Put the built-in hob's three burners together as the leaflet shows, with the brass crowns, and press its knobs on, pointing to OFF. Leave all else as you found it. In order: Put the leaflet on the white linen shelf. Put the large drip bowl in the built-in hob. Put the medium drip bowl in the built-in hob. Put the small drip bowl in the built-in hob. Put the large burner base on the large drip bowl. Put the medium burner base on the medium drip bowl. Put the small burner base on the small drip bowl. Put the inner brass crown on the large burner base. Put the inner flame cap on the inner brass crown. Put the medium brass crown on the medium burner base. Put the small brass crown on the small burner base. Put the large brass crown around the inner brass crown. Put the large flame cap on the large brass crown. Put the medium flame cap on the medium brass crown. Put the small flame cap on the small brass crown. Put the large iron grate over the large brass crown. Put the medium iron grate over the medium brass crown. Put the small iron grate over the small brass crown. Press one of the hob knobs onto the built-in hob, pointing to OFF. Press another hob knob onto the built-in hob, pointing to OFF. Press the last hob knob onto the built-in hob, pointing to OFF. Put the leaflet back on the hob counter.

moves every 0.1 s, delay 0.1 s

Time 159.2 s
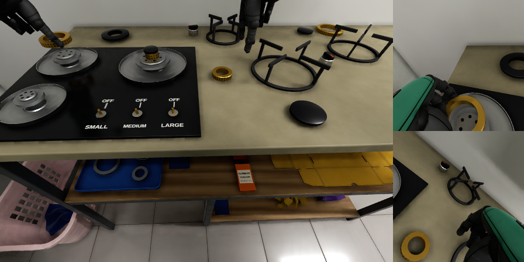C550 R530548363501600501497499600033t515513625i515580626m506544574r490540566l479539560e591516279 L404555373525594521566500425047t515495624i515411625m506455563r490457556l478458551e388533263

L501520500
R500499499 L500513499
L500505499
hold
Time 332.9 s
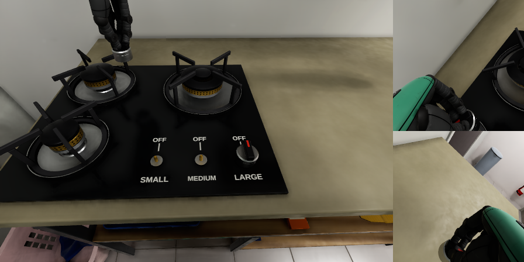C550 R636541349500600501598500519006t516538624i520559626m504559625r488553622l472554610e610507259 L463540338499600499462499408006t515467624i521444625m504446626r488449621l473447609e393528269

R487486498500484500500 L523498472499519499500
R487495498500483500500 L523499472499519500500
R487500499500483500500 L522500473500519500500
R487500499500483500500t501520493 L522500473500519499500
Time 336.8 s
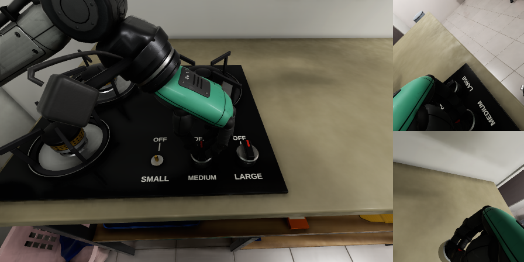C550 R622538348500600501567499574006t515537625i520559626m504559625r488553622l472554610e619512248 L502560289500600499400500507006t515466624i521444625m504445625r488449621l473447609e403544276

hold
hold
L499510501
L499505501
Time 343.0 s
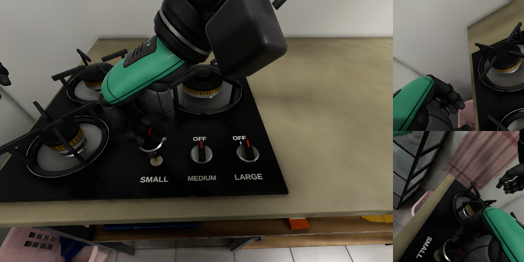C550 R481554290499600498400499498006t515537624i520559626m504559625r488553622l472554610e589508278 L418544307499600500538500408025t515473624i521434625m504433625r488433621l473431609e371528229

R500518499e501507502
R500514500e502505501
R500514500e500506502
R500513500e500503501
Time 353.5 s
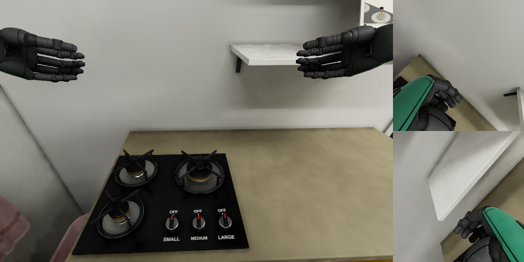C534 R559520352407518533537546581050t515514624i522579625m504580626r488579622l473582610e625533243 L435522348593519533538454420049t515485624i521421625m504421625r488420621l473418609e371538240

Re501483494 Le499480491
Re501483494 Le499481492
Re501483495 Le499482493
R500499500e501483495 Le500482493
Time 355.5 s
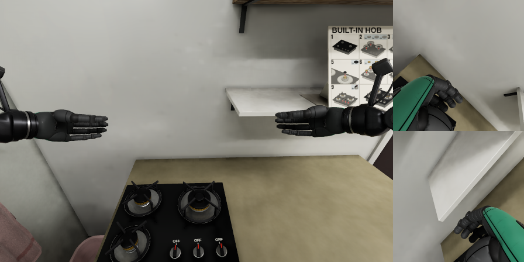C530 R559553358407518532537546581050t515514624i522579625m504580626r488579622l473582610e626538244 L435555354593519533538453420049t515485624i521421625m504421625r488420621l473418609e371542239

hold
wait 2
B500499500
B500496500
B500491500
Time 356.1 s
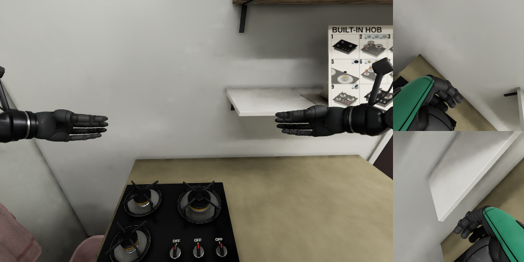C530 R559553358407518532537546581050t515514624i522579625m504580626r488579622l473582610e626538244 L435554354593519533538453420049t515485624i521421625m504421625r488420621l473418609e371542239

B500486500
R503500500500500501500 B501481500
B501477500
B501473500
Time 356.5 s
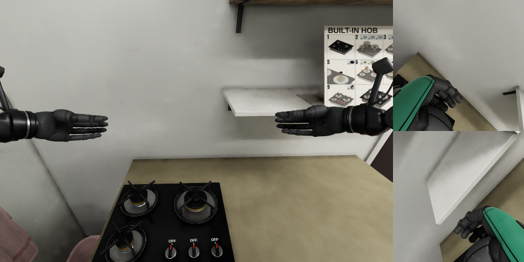C530 R559553359407518532537546581050t515514624i522579625m504580626r488579622l473582610e628538244 L435554354593519533538453420049t515485624i521421625m504421625r488420621l473418609e373542239

B501469500
B501465500
B501462500
B501458500
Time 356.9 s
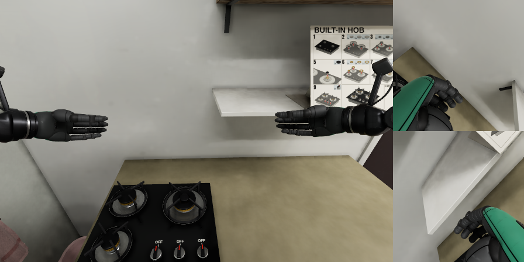C530 R559553358407518532537546581050t515514624i522579625m504580626r488579622l473582610e629538244 L435554354593519533538453420049t515485624i521421625m504421625r488420621l473418609e373542239

B501455500
B501451500
R502500500 B502449500
B502447500
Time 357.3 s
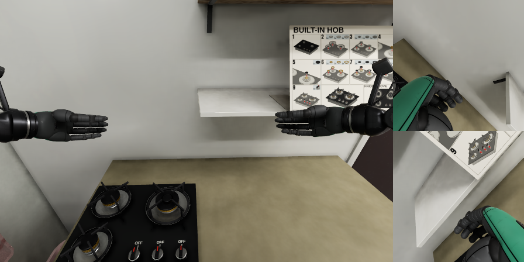C530 R559553358407518532537546581050t515514624i522579625m504580626r488579622l473582610e629538244 L435554354593519533538453420049t515485624i521421625m504421625r488420621l473418609e374542239

B502445500
B502442500
B502441500
B501440500
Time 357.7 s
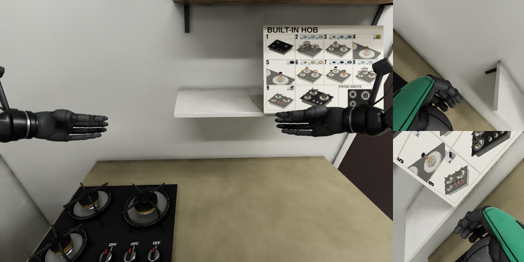C530 R559553358407518532537546581050t515514624i522579625m504580626r488579622l473582610e629538244 L435554354593519533538453420049t515485624i521421625m504421625r488420621l473418609e374542239

B501440500
B502439499
B502439499
B502439500
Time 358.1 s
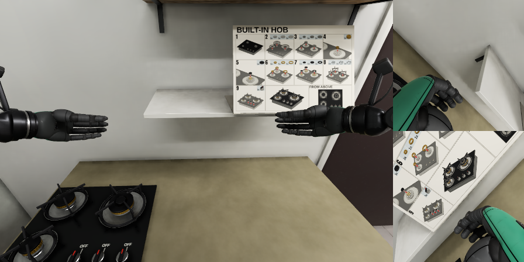C530 R559553359407518532537546581050t515514624i522579625m504580626r488579622l473582610e629538244 L435554354593519533538453420049t515485624i521421625m504421625r488420621l473418609e374542239

B502440500
B502441500
B502442500
B501444500
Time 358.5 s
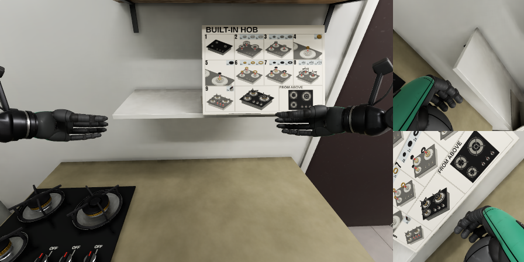C530 R559553358407518532537546581050t515514624i522579625m504580626r488579622l473582610e629538244 L435554354593519533538453420049t515485624i521421625m504421625r488420621l473418609e373542239

B501446500
B501448500
B502451500
B502454500
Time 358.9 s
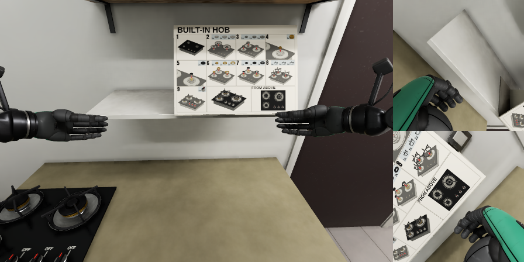C530 R559553358407518532537546581050t515514624i522579625m504580626r488579622l473582610e628538244 L435554354593519533538453420049t515485624i521421625m504421625r488420621l473418609e373542239

B502457500
B501460500
B501464500
B501468500
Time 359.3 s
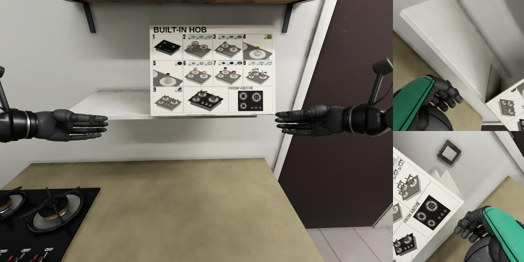C530 R559553358407518532537546581050t515514624i522579625m504580626r488579622l473582610e627538243 L435554354593519533538453420049t515485624i521421625m504421625r488420621l473418609e372542239

B501472500
B500476500
B500480500
B500484500
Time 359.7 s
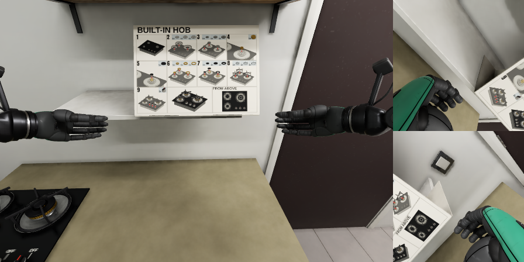C530 R559553358407518532537546581050t515514624i522579625m504580626r488579622l473582610e626538243 L435554354593519533538453420049t515485624i521421625m504421625r488420621l473418609e371542239

B501489500
B501494500
hold
hold
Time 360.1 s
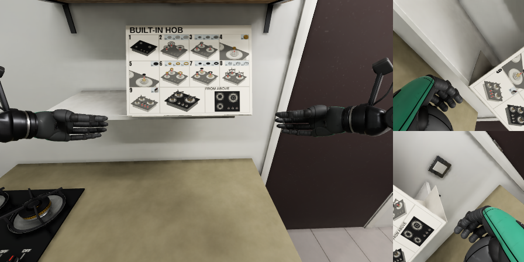C530 R559553358407518532537546581050t515514624i522579625m504580626r488579622l473582610e625538244 L435554354593519533538453420049t515485624i521421625m504421625r488420621l473418609e370542239

hold
hold
hold
hold
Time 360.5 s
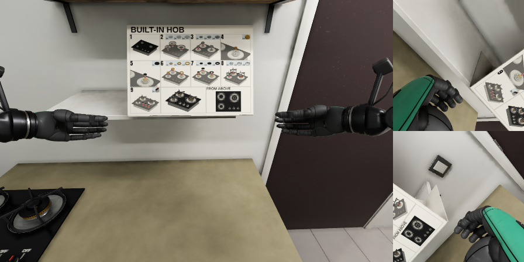C530 R559553358407518532537546581050t515514624i522579625m504580626r488579622l473582610e626538244 L435554354593519533538453420049t515485624i521421625m504421625r488420621l473418609e371542239

hold
hold
hold
R499492507 L500492508
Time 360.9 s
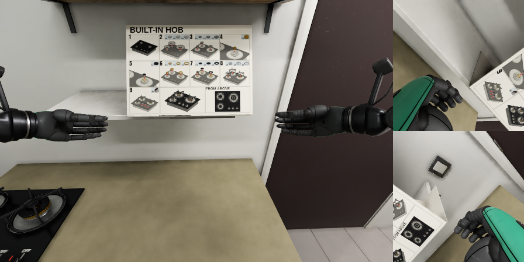C530 R559553358407518532537546581050t515514624i522579625m504580626r488579622l473582610e626538243 L435554354593519533538453420049t515485624i521421625m504421625r488420621l473418609e371542239

R498483516 L501483517
R498474527 L502474528
R497468534 L502468536
R496465537 L501464539
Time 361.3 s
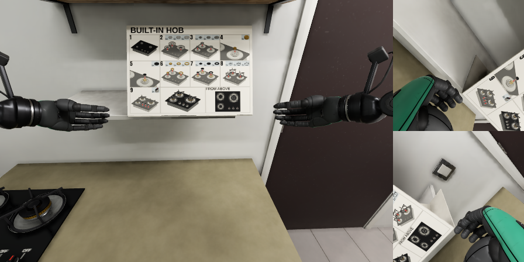C530 R558545367407518532537546581050t515514624i522579625m504580626r488579622l473582610e623535254 L436546363593519533538453420049t515485624i521421625m504421625r488420621l473418609e374545251

R496464537 L501464539
R496463536 L501463538
R496464535e478482534 L502463538
R495469537 L503468539
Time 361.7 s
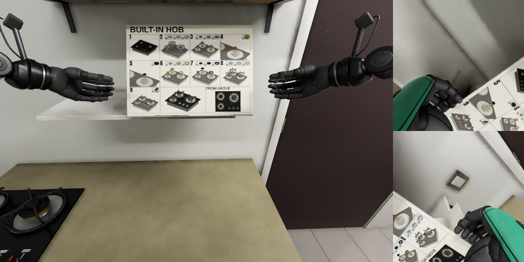C530 R556529383407518532537546581050t515514624i522579625m504580626r488579622l473582610e615528269 L436531380593519532537453420049t515485624i521421625m504421625r488420621l473418609e384544270

R495476539 L503476541
R494487541 L504487542e533482534
R493495539t500504500i499497500m500497500r500497500l500499500 L506495539t500496500i500503500m500503500r500503500l500502500
R487499529t500506500i499495500m500494500r500495500l500494500 L511498529t500494500i500505500m500505500r500505500l500504500
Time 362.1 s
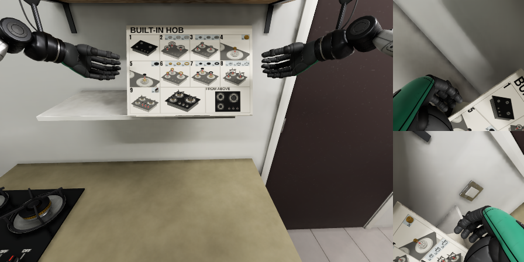C530 R554521399407518532537546581050t515514624i522579625m504580626r488579622l473582610e601525284 L438522397593519532537453420049t515485624i521421625m504421625r488420621l473418609e398537286

R481500517t500506500i500495500r500495500l500497500 L518500518t500494500m500505500
R479499507t500505500i500495500m499494500r500495500l500497499 L521499507t500496500i500505500m500505500r500505500l500504500
R481499501t500504500i500495500m499494500r500495500l500497499 L519499501t500496500i500504500m500505500r500505500l500504500
R488499498t500504500i500495500m500494500r500495500l500496500 L512499499501500500500i500504500m500505500r500505500l500504500
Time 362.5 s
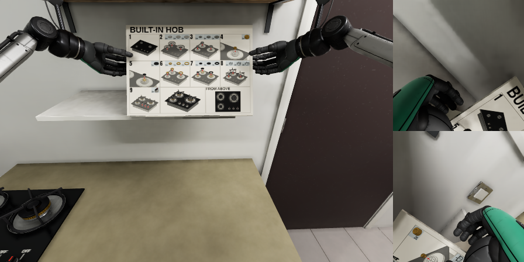C530 R546521406407518533537546581037t515521624i521573625m504572626r488573622l473577609e595524289 L446522404593519532538453420037t515479624i521427625m504427625r488426621l472423609e404535290

Rt500504500i500495500m500494500r500495500l500494500 Lt500497500i500504500m500505500r500505500l500504500
R500500500500500500500t500504500i500495500m500494500r500495500l500495500 Lt500496500i500504500m500505500r500505500l500504500
Rt500504500i500495500m500494500r500495500l500495500 Li500504500m500505500r500505500l500505500
R500500500t500504500i500495500m500494500r500495500l500495500 Lt500496500i500504500m500505500r500505500l500505500
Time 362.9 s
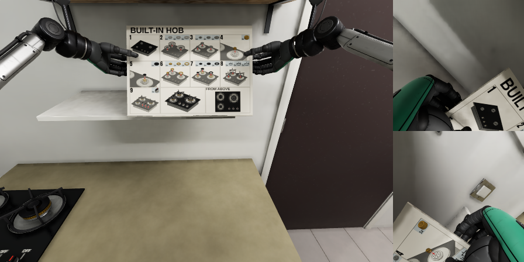C530 R544521406407518533537546581025t515525625i521567625m504565626r488567622l472571609e595524289 L448522404593519532537454419027t515475624i521432625m504433625r488433621l472428609e405536290

Rt500505500i500495500m500494500r500495500l500495500 Lt500496500i500504500m500505500r500505500l500505500
Rt500505500i500495500m500494500r500495500l500495500 Lt500496500i500504500m500505500r500505500l500505500
Rt499505500i500495500m500494500r500495500l500495500 Lt500496500i500504500m500505500r500505500l500506500
Rt499505500i500494500m500499499r500495500l500495500 Lt500496500i500504500m500505500r500505500l500506500
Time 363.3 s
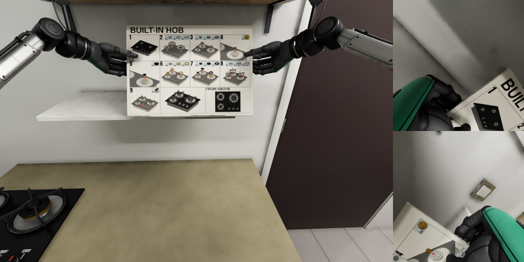C530 R544521406407518533537546581014t516531625i521561626m504558626r488561622l472565609e595524289 L448522404593519532537454419017t516471624i521437625m504439625r488439621l472435609e405536290

Rt500505500i500494500r500495500l500495500 Lt499496500i500505500m500505500r500505500l500506500
Rt500505500i500494500r500495500l500495500 Lt499496500i500505500m500505500r500505500l500506500
Rt500505500i500494500r500494500l500495500 Lt500495500i500505500m500506500r500505500l500506500
Rt500505500l500495500 Lt500495500i500505500r500505500l501500500
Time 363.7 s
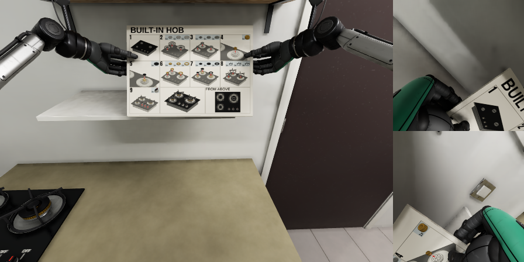C530 R544521406407518533537546581004t515536625i521554626m504558625r488555622l472559609e595524289 L448522404593519532537454419007t515466624i521443625m504446626r488445622l472442610e405536290

Rt501505498i500496498m500499499r500498499l501499500 Lt500497500i500505500
Rt502516494i499491496m500496499r500497499l501499500 Lt500498499i500504500r500501500l501500499
Rt503525489i499487494m501494498r501496498l501498499 Lt501489496i500504498m500504498r500503499
R500498500t503526489i499487494m501494498 Lt502480493i499507496m501506497r501504498
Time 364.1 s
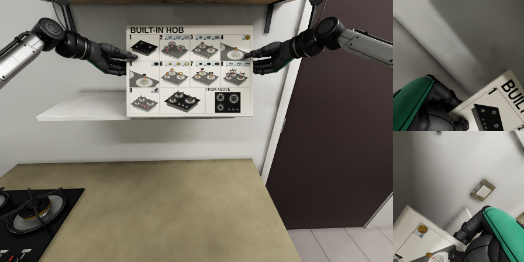C530 R544521406407518532537546581001t515538624i521552625m504556624r487553622l472557610e595524289 L448522404593519532537454419002t515465625i521447626m504448626r487447622l473442609e405536290

R500496500i499486494r501495498 L500496500t503474489i499510495m501508496r501505498
R501492500 L500492499l500501500
R501486498 L499486497i499511495m500509495
R501482492l500499500e502489495 L499482492
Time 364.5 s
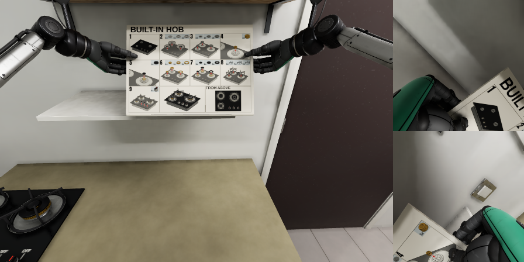C530 R544519406407518532537546581000t516539624i523552626m505553624r488552622l473556609e594523289 L448520404593519532537454419000t515461624i521447625m504449626r488448622l473443609e405534290

R501487475i496485493e520490482 L499486475
R502494456e537496468 L500494456i500512495
R502498444500500500500e541499462 L500497444
R502499441e538503458 L500498439
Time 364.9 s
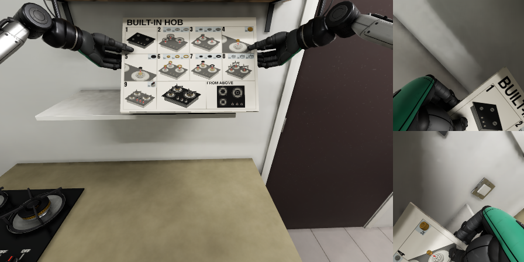C530 R544515394407518533537546581000t515540624i520553626m505553624r488551622l472555609e606520277 L448516392593519533538454420000t515461624i520447625m502449625r488449622l473443609e392537280

R502500441e533506459 L501499439
R502501443500499499500e528508460 L501500441499500500500
R502501445 L501500443
R502501447 L500500446
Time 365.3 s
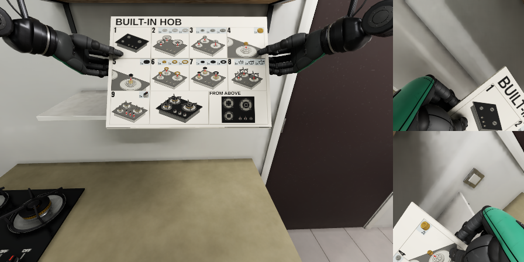C530 R544514370407518532537545581000t515540624i520553626m505553624r488551622l472555609e619524260 L448515367592519534539454420000t515461624i520447625m502449625r488449622l473443609e379539263

R502500456 L500500455
R501500468 L500500467500500500500
R500500483 L501499483t501479491i500514494r500504498
Rt501521491i500482493m500496498l500499500
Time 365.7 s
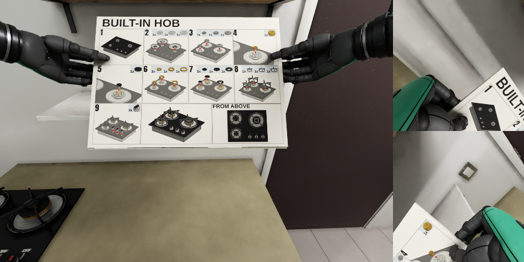C530 R545514354407517532536546581000t516541623i519554626m505554624r488551622l472555609e623528251 L448515350592519534539454420000t516460623i520446625m502449625r488449622l473443609e374538251

L500501501
hold
hold
Lt500480492m503510495
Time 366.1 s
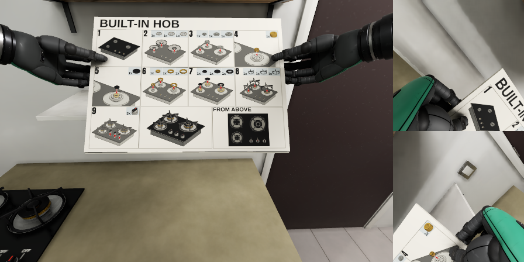C530 R545515353407517531536546581000t516541624i518554626m505553624r488551622l472555609e623528250 L448516349592519534539454420000t516460623i521446625m502449625r487449621l473443609e373538250

R500503498i502481492e500508503 L501503499e501506503
R500512500e500521506 L501511500e502518506
R500522501499500499500e500531508 L501521501e502529507
R500526502e500535507 L501527502499500500500e502533506
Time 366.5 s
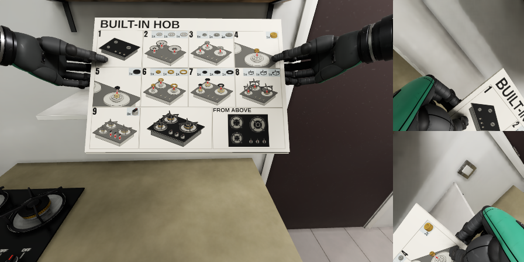C530 R545516353407518531536546581000t516541624i518554626m505553624r488551622l472554609e623533253 L448516350592519534539454420000t516460623i521447625m506449626r487449621l473443609e374542252

R499524501e500532506 L501524501t498480492m499509495r501504498e502531506
R499519500e500528505 L500519499e502527506
R499516498e499526505 L500517498e502526506
R500517498t500521491l500499500e499527506 L501517499e502528507
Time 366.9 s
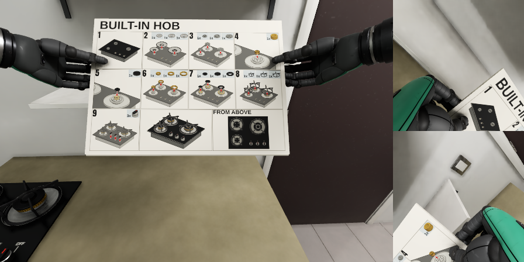C531 R545517352406518531535546581000t516541624i518554626m505553624r488551622l472554609e623537253 L448518348592519533538453420000t516460624i521446625m506449626r487449621l473443609e374545252

R500518499e499529507 L501517499e503529509
R500514500e498529509 L501514500e504529511
R499507500e497525511 L501508499e505525512
Re498513507 L501500499m499510494r501505498e503513508
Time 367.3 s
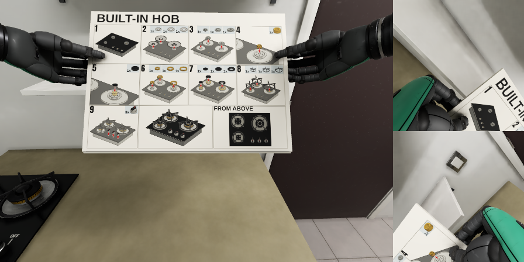C532 R545515349406518531535546581000t516541624i518554626m505553624r488551622l472554609e623540254 L448516346592519533538453420000t516460624i521446625m506449626r487449621l473443609e376548254

R499498498 Le501503503
hold
hold
Rt499520491l501498500
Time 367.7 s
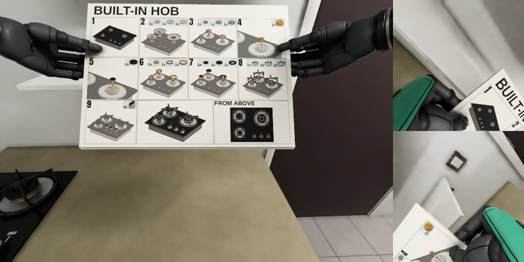C532 R545513349406518531535546581000t516541624i518554626m505553624r488551622l472554609e622539254 L448514346592518534538454420000t516460624i521446625m504449626r487450622l473443609e376548255

B499497500
B498488500
L502500499 B496477499
B494467498
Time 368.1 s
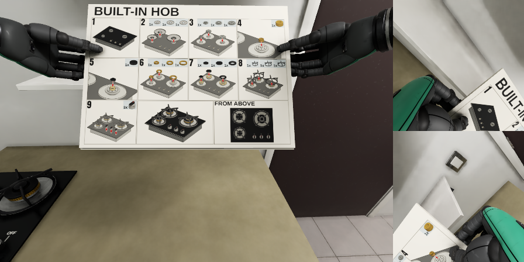C532 R545513349407518531536546581000t515541624i518554626m505553624r488551622l472553610e626539254 L448514346592518534538453420000t516460624i521446625m504449626r487450622l473443609e380548254

Lt497481492 B493460498
B493456498
R502500500 B493456499
Ri501481491l500498499 B493461499
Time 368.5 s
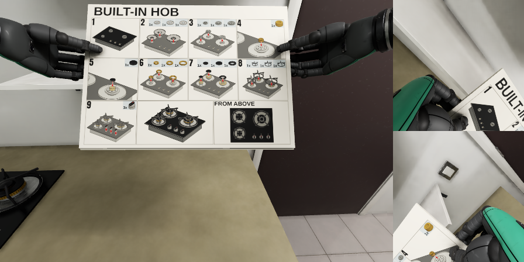C532 R545513349406517531535546581000t515541624i518554626m505553624r488551622l472553610e624539254 L448514346592519534538454420000t516460624i521446625m504449626r487450622l473443609e378548255

B494468499
B496478499
Rt498520492i499483493 B498489499
hold
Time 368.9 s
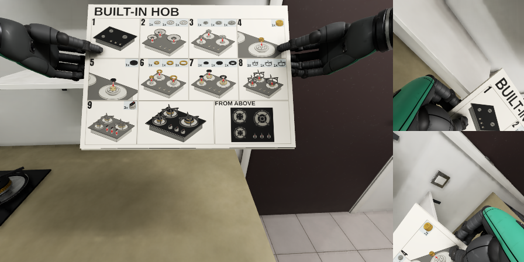C532 R545513349406517531535546581000t516541624i521553626m505553624r488551622l472553609e621539255 L448514346592519534538454420000t516460624i521446625m504449626r487450622l473443609e375548255

hold
Ri501481492
hold
Ri502480491 L504499499t496481492m501510494r501505497
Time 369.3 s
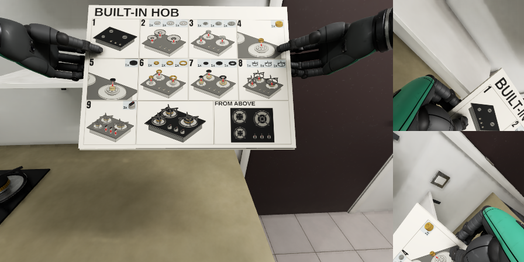C532 R545513349406518531535546581000t515541624i517554626m505553624r488551622l472553609e623539254 L448514346592518534538453420000t516460624i521446625m504449626r487450622l473443609e377548254

hold
hold
hold
R498510500500500500500 L498511500500500500500
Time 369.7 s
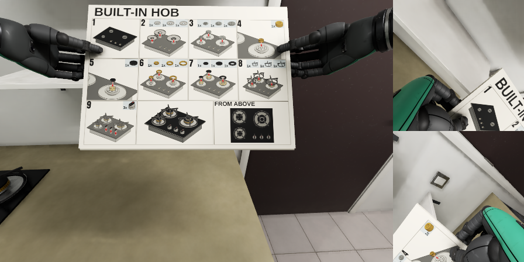C532 R545513349406518531535546581000t515541624i518553626m505553624r488551622l471553609e622539254 L448514346592519534538453420000t516460624i521446625m505449626r487450621l473443609e376548255

R499523500 L499523500
R500537500 L500536500
R500545500 L500544499
R499550500 L499550499
